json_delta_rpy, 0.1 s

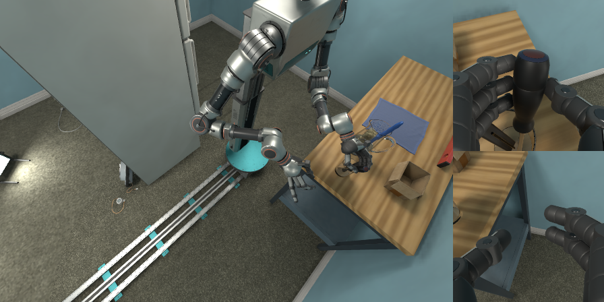R 518 -331 1098, 84 26 -48, 30 -95 0, 34, tips 0 -27 145, 23 24 146, 0 25 146, -23 102 129. L 649 -76 1058, 85 -27 -45, -35 -93 -11, 26, tips 0 23 145, 23 -19 146, 0 -21 146, -23 -20 146. Base. Camera 449 -791 1855, -32 35 -88, 69 72 3

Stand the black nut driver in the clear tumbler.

{"left": {"position": {"x": -0.6, "y": 0.0, "z": 0.0}, "grip": 0.10, "thumb": {"thumb_x": 0.0, "thumb_y": 13.1, "thumb_z": 5.0}, "index": {"index_x": 0.0, "index_y": -8.9, "index_z": 2.9}, "middle": {"middle_x": 0.0, "middle_y": -8.9, "middle_z": 2.9}, "ring": {"ring_x": 0.0, "ring_y": -7.5, "ring_z": 2.5}}}
